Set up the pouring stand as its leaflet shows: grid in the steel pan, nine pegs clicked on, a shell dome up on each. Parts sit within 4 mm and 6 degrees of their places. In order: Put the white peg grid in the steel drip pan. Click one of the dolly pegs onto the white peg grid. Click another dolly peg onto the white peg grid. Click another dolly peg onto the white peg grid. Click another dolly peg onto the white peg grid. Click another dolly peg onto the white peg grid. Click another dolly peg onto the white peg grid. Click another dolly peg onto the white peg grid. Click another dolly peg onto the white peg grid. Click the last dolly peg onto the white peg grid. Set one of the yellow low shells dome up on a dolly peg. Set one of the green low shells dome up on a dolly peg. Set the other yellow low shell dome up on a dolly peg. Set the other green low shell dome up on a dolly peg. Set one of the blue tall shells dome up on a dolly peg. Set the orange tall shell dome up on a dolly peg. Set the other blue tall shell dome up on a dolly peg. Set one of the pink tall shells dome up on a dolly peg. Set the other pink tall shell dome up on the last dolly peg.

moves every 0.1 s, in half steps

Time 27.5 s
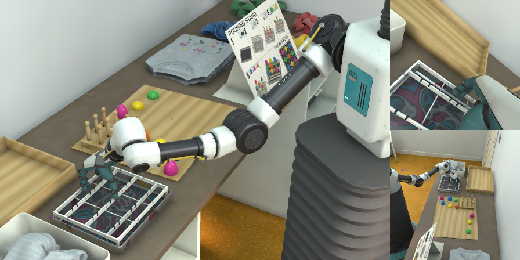C533 R436736536502600495412505547084t515498624i524595626m507598625r490540564l479539559e534698552

Rm500498500r500500502
Rr500500502
Rm500499500
hold
R504498499
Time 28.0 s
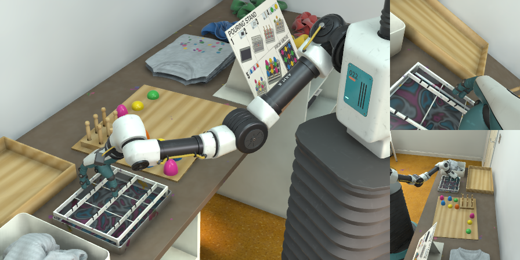C533 R437735536503600495412505547082t515498624i524595626m507596625r490540566l479539559e533697552

R506506499
R506516499m500499500
R507522496
R507520496
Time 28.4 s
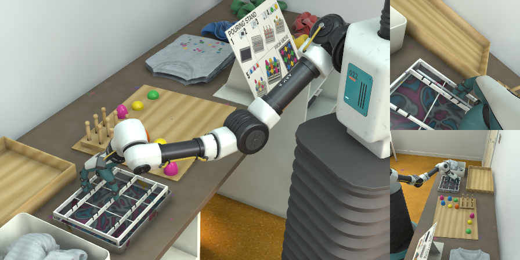C533 R437738536503600495412505547082t515498624i524595626m507595625r490540566l479539559e534698552

R507514496
R510506498
R509498496
R509496496
